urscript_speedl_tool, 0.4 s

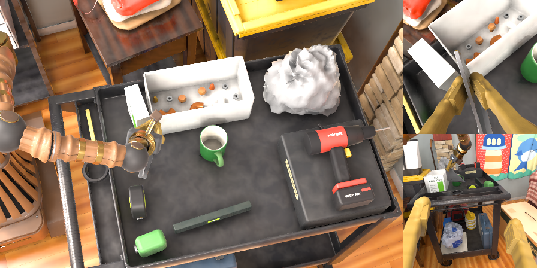R -717 1454 416, 99 6 13, 10 32 -94, 100. L -78 1490 656, 17 70 70, 97 0 -24, 3. Camera 2438, 3 92 39, 100 -4 0

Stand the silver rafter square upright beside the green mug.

speedl(in_tool([0.000, 0.000, 0.000, 0.00, 0.00, 0.00]), a=5) # right
rq_move(0) # right
speedl(in_tool([0.065, 0.108, -0.004, -0.48, 0.00, 0.47]), a=5) # left
rq_move(255) # left
